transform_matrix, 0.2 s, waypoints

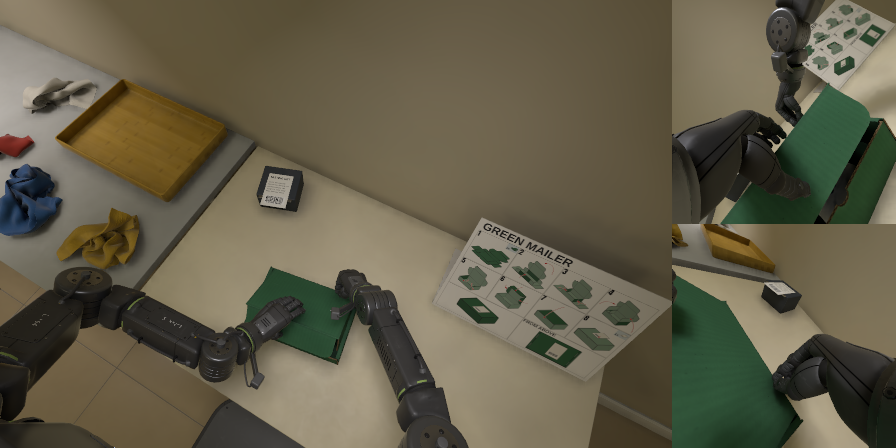R 566 -62 100, -16 20 -97, 79 61 0, 0, tips 13 37 103, 18 43 106, 3 42 105, -10 42 102, -23 44 92. L 432 -1 154, 33 -10 -94, -90 27 -34, 63, tips 14 -1 105, 17 -77 105, 4 -77 105, -10 -77 102, -23 -79 90. Base. Camera 301 -186 1036, 41 21 -89, 47 -88 1
right matrix: -0.591 0.790 -0.160 0.566 0.764 0.613 0.204 -0.062 0.259 -0.002 -0.966 0.100; gripper: 0.000; thumb: 0.013 0.037 0.103; index: 0.018 0.043 0.106; middle: 0.003 0.042 0.105; ring: -0.010 0.042 0.102; little: -0.023 0.044 0.092
left matrix: -0.293 -0.899 0.326 0.432 -0.956 0.274 -0.104 -0.001 0.004 -0.343 -0.939 0.154; gripper: 0.063; thumb: 0.014 -0.001 0.105; index: 0.017 -0.077 0.105; middle: 0.004 -0.077 0.105; ring: -0.010 -0.077 0.102; little: -0.023 -0.079 0.090
base: 0.000 0.000 0.000

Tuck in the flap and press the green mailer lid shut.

right matrix: -0.598 0.786 -0.159 0.567 0.760 0.618 0.201 -0.061 0.256 0.000 -0.967 0.097; thumb: 0.012 0.037 0.103; index: 0.017 0.040 0.105; middle: 0.003 0.040 0.104; ring: -0.010 0.043 0.102; little: -0.023 0.045 0.092
left matrix: -0.294 -0.886 0.358 0.443 -0.956 0.272 -0.112 0.002 0.002 -0.375 -0.927 0.128; gripper: 0.064; thumb: 0.013 -0.001 0.105; index: 0.017 -0.078 0.105; ring: -0.010 -0.078 0.102
base: -0.001 0.000 0.000
